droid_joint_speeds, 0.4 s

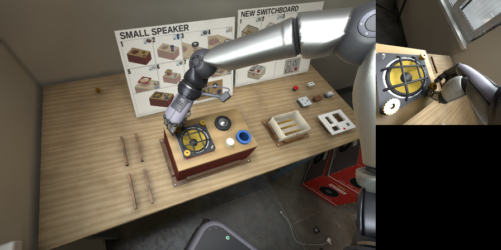R joints 132 41 16 92 -4 -49 -100, 486 -191 143, 0 0 -100, 8 100 0, 11, tips 12 22 104, 13 56 105, 5 35 60, -8 34 55. Torso joints 803. Base. Camera 338 49 630, 23 -47 -85, -82 -56 9

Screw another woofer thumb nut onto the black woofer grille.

[0.00, 0.00, 0.00, 0.00, 0.00, 0.00, 0.00, 0.94, 0.002, 0.009, 0.000, -0.001, -0.010, 0.000, 0.000, 0.002, 0.004, 0.000, 0.000, 0.000, 0.000, 0.000, 0.000, 0.000]
